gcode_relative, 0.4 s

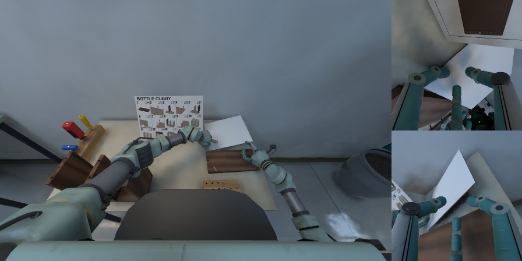R 545 -312 74, 91 26 -33, -23 -35 -91, 44, tips 0 -30 147, 26 15 147, -26 15 146. L 616 -104 33, 37 -53 -76, 93 18 32, 34, tips 0 26 147, 20 -11 146, -23 -13 147. Base. Head 0 49. Camera 103 -2 729, 66 0 -75, 0 -100 0

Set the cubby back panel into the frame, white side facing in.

T1 G91 G1 X20.0 Y2.5 Z-10.4 A1.1 B0.0 C-0.5 S43.7
T2 G91 G1 X-0.1 Y-0.1 Z0.3 A0.0 B0.0 C0.0 S40.2
T2 M100 (index) 2.3 -1.7 1.1
